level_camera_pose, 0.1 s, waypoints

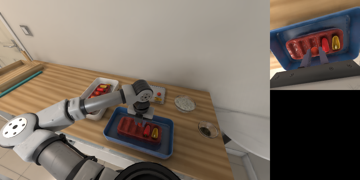R 26 493 284, 0 100 -1, 95 0 -30, 26. Base. Head 16 43. Camera 561, 0 68 73, 100 0 0
R507623321500600499595500470026 B500500500 E500500

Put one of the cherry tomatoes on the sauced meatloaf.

R506631321500600499595499470032
